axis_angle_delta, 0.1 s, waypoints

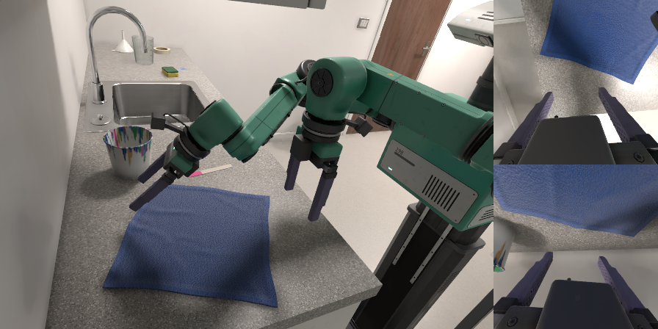R 731 -173 108, 65 -17 -74, 25 97 0, 80. L 451 -8 166, 0 0 -100, 0 -100 0, 80. Camera 749 336 507, -38 -75 -54, -92 37 12

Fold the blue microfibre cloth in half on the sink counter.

right position: 0.1 0.0 0.0
left position: 0.0 0.0 0.0; rotation: -0.27 -0.96 -0.04 0.1
